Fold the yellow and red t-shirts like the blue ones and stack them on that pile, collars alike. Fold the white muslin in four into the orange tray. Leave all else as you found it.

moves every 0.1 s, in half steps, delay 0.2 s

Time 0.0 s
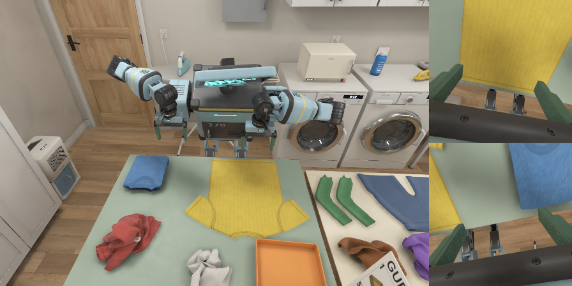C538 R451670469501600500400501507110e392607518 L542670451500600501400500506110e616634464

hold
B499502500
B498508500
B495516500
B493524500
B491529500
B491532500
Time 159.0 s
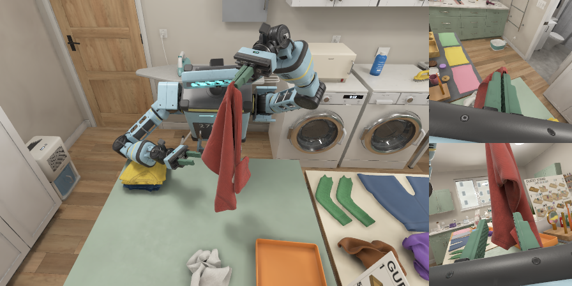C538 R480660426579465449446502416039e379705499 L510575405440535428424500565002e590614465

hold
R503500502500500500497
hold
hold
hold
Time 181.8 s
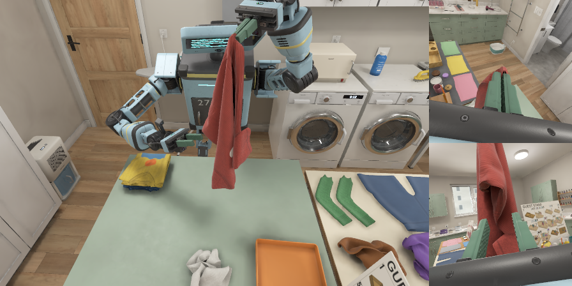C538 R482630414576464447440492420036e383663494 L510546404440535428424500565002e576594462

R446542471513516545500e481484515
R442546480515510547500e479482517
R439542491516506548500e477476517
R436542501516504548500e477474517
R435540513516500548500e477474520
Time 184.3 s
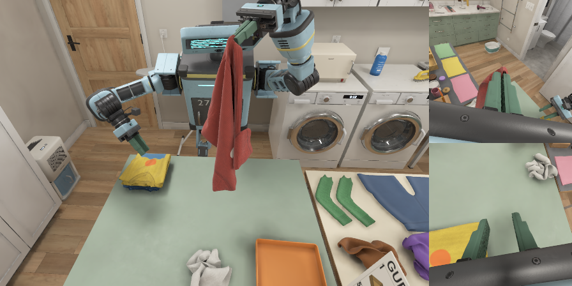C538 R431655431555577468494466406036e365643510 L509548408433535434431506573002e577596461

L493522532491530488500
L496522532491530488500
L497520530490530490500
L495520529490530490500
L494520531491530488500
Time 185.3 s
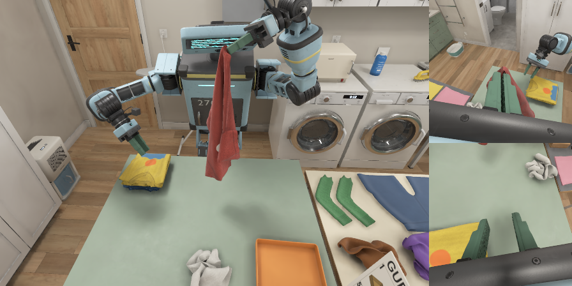C538 R431655431555577468494466406036e365643510 L507559425415543471483530594002e580605458

L493522532491528488500
L493532538501516488500
L494542544511504489500
L493544548516498489500
L490546548517498491500
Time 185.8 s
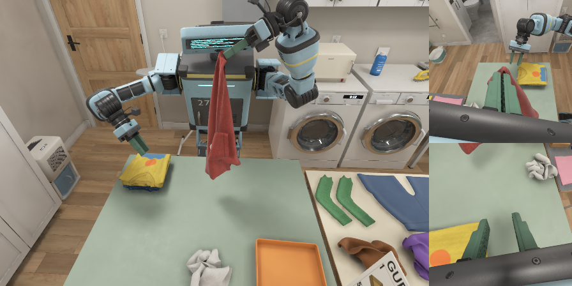C538 R431656431555577468494466406036e365643510 L505566434415552486506535594002e578608457

L492548547517498491500
L492548547516498489500e510520497
L492546547516500489500e523508503
L493546542515500491500e525506504
L493548519509500492500
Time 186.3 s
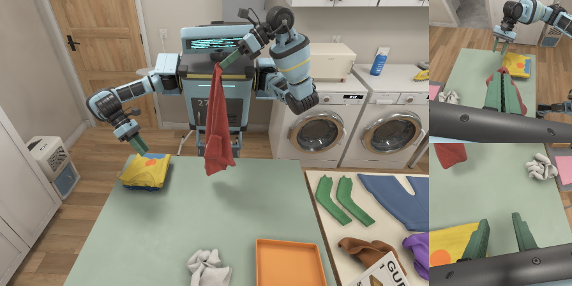C538 R431656431556577468494466406036e365643510 L503578447421561492506520598002e580614456

L492554491505498491500
L490554477502500491500
R500500500 L491554475499500492500
L492554478499500492500
L490552477498498493500
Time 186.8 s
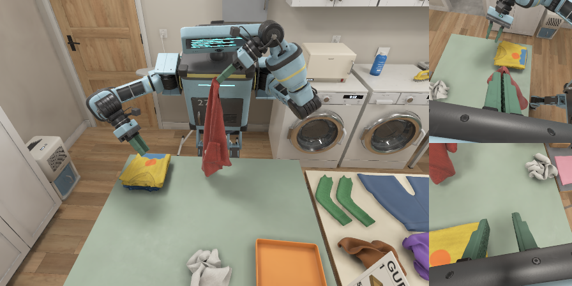C538 R431656431555577468494466406036e365643510 L500592447426567496507514599002e583619456

L486546466496498495500
L481542455495500496500
L477540452494500495500
L478538450494498495500
L478538450494498495500
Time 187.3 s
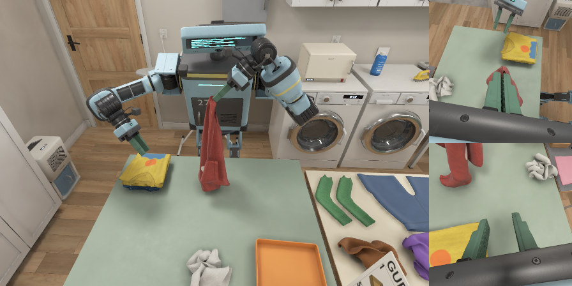C538 R431656431555577468494466406036e365643510 L497605438430571493507516598002e582626455

L478540450492498497500
L477538452492500497500
L480538451492500497500
L480538451492498497500
L478540450494498495500
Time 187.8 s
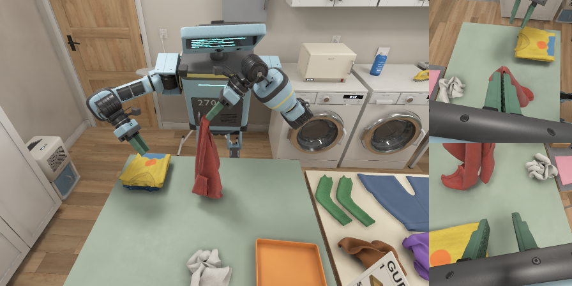C538 R431656431555577468494466406036e365643510 L491615425433573488507522597002e578630454

L478538447494498495500
L479538446492498494500
L479536446491498495500
L480536444494498495500
L478536443494498495500
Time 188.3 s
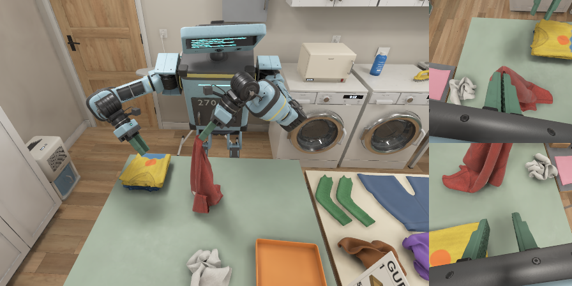C538 R431656431555577468494466406036e365643510 L485626411437575482506528596002e572632454

L478536443494498495500
L478536443491498495500
L481534450491498495500
L489522469
hold
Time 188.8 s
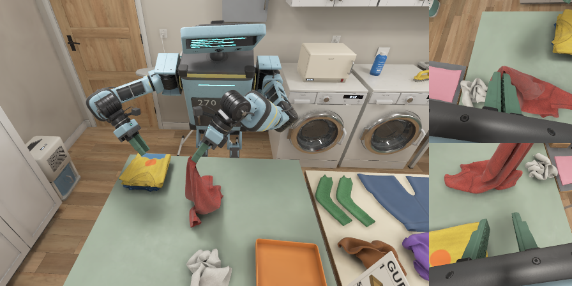C538 R431656431555577468494466406036e365643510 L479636395440577477506533594002e563632453

L500498500500500500500
hold
hold
hold
hold
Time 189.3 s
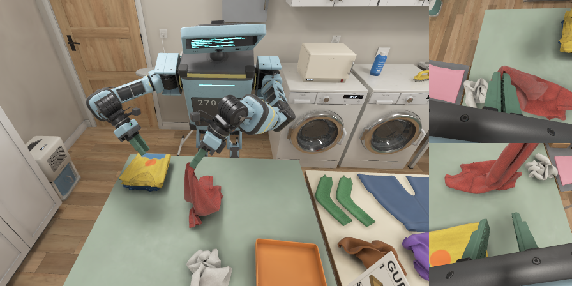C538 R431655431555577468494466406036e365643510 L478638393441577476506534594002e561631453

L500500500
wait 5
R520500503498500499500 L524494506
R541500506497500498500 L550488511
R549500508497498498500 L564486512503500500500
R549498508498498496500 L561486512
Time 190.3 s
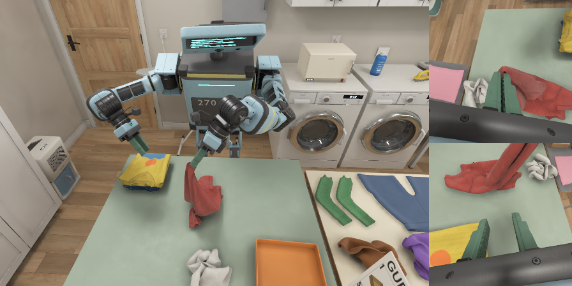C538 R432656431556577468494465406036e365643510 L480637393441577476506534594002e562632453

R547498508498498496500 L557486514503500500500
R547500508 L557486514503500500500
R547500508497500498500 L559486512503502500500
R548500507496498495500 L560486514503502500500
R547502508498498496500 L563488513503500500500
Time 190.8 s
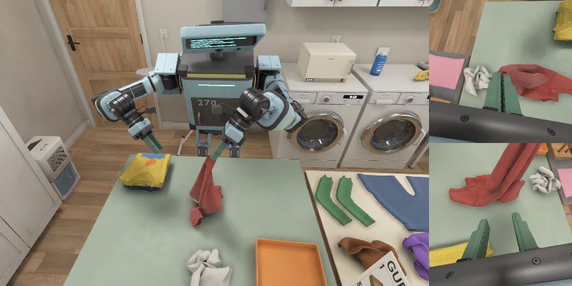C538 R445656434558575467494464407036e367645506 L496634397441578477506533594002e575634454

R547506508497498498500 L563492513504500501500
R549506508497498498500 L566494513
R548508507 L567496514504500498500
R547508508498500496500 L567494514504500498500
R547506508 L566494513
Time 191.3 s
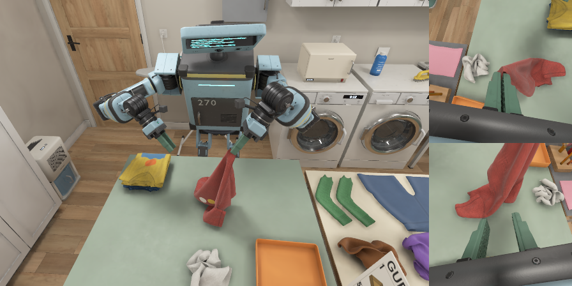C538 R458657436561572466494461408036e371648501 L513631401441578479506530595002e588636457

R547508508497498498500 L567494514503500500500
R548508507497498498500 L567494514506500499500
R548508510497498498500 L567494514
R548506510497498498500 L567494514503500500500
R547508508498498496500 L566494516503500500500
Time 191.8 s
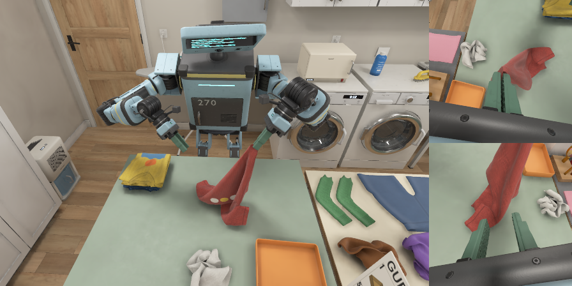C538 R470659438563570465494459409036e376651496 L531629405441579481506527596002e599637461

R545506507e519506479 L560494514
R528504504498500499500 L538496507503500500500
hold
L500500500
R497500500
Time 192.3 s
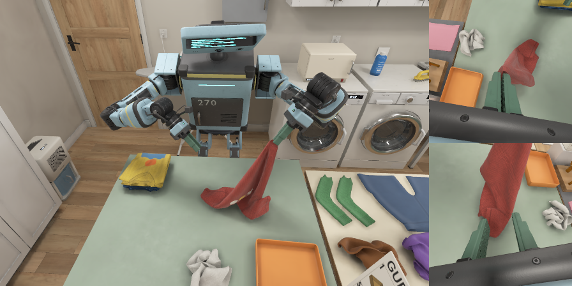C538 R482660440564568464494458410036e382653490 L547628408441579483506525597002e608637466

hold
hold
hold
hold
hold
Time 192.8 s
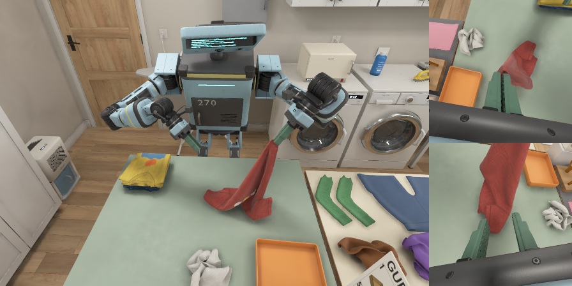C538 R481660440564567464494458410036e382653490 L547628408442580483506524597002e608637466

hold
hold
hold
hold
hold
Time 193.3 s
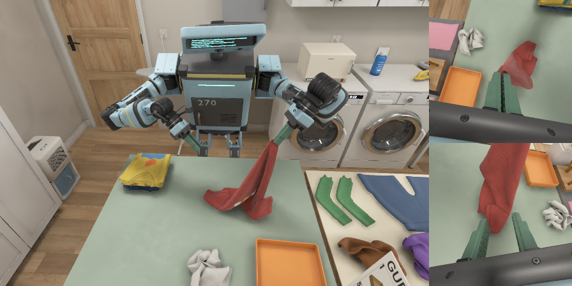C538 R481660440564567464494458410036e381653490 L547628408442580483506524597002e608637466

hold
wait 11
L497500500 B500501500
L492500501 B500503500
L489500501 B500505500
L486500502 B500508500
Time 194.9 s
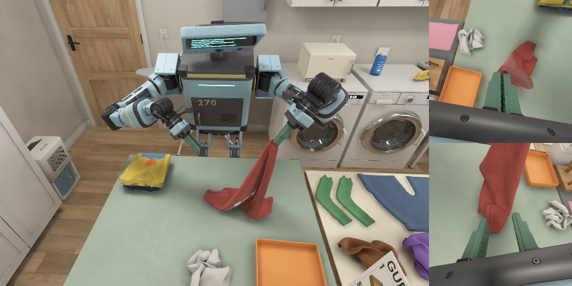C538 R481660440565567464494458410036e382653490 L547628408442580483506524597002e608637466

L483500502 B500510500
L479500501e494494495 B500511500
L476500502 B500512500
L473500502 B500514500
L470498502 B500515500
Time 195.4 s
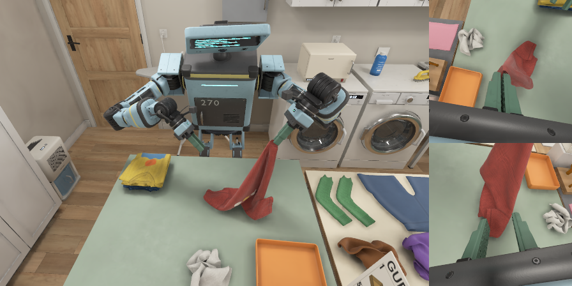C538 R486660440564568464494458410036e386653490 L547628408442580483506524597002e611637464

L470500502 B500515500
L470500502 B500516500
L468500503 B500516500
L469500504 B500516500
L470500502 B500515500
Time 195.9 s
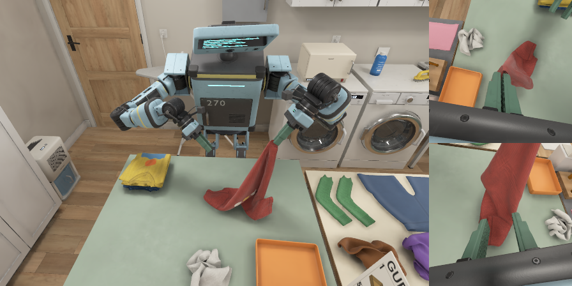C538 R494660439564567464494458410036e394653489 L547628408442580484506524597002e615636462

L470500502 B500515500
L472500504 B500514500
L478500503 B500512500
L479498501 B500510500
L482498501 B500509500
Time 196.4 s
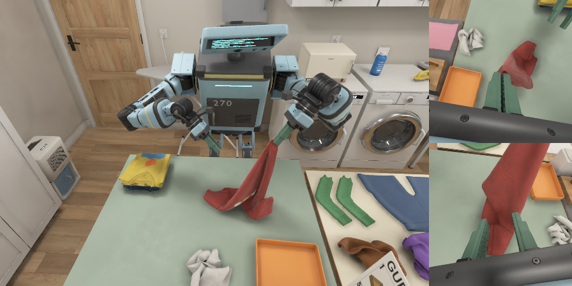C538 R502660439564568464494458410036e402653489 L547628408442580484506524597002e619636459

L486500502 B500507500
L492500501 B500505500
L494500501
hold
hold
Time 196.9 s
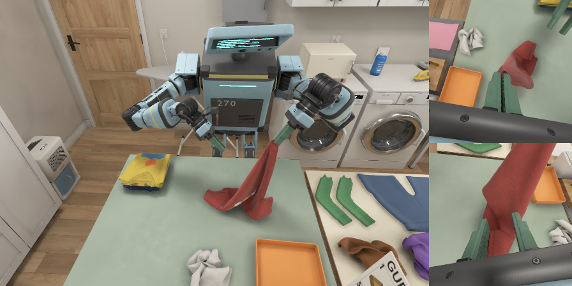C538 R506660438564568464494458410036e406653488 L547628408442580484506524597002e620636458

hold
hold
hold
R509506505507512501500
R517512511514522498500
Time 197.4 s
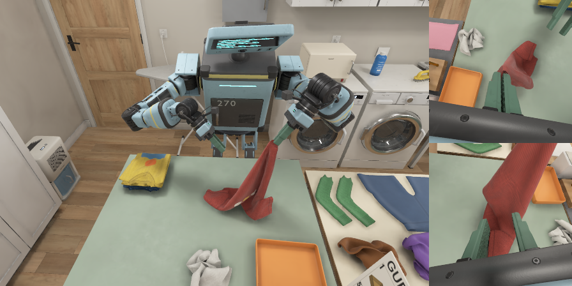C538 R506660439564567464494458410036e406653488 L547628408442580484506524597002e620636457

R522514514517526498500
R522514514516528499500
R523512513516528499500
R522514514518526499500
R522516514518526499500
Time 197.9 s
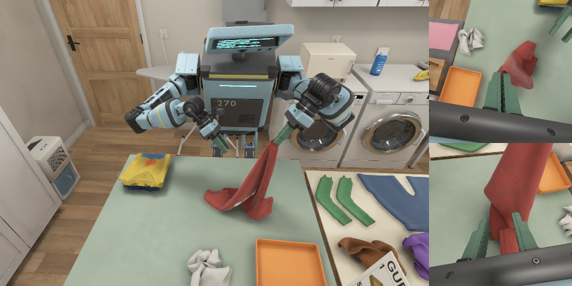C538 R510663441558571460477468408036e411655485 L547628408442580484506524597002e620636457

R522516514516526499503
R522514514516528499500
R522514514518528499500
R523514513518526499500
R521516512517526501500
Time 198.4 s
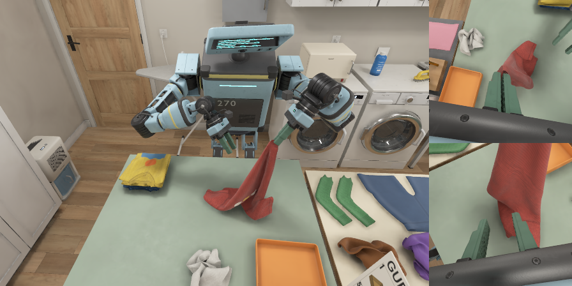C538 R516667445548577458454482413036e420656478 L547628408442580484506524597002e620636457

R520514513516526499500
R520514513516528499500
R522516514518528499500
R523516513516526499500
R527520511513528500500e545504484
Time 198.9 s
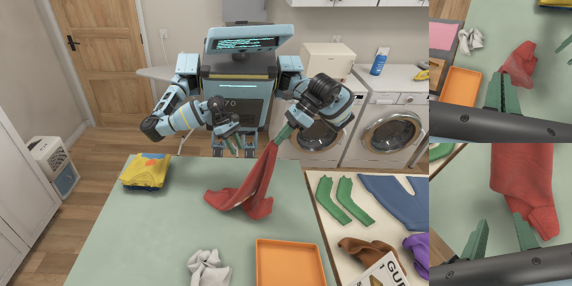C538 R521671448537584460433495426039e431658473 L547628408442580484506524597002e620636457

R532524507509530502500
R536526505506530502500
R536526505506530502500e552496485
R535526507506530502500e549482482
R536526505506530502500e547476481
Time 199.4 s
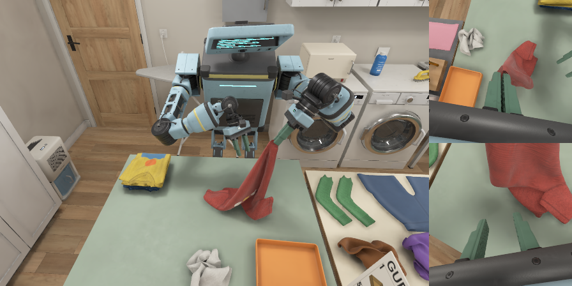C538 R529677451526588460416501446039e445660469 L547628408442580484506524597002e620636457

R536528505506530502500e551478484
R536526505506530502500e551478486
R535526507506532502500e551478489
R535528507507532501500e553478490
R536528505507530501500e553478493
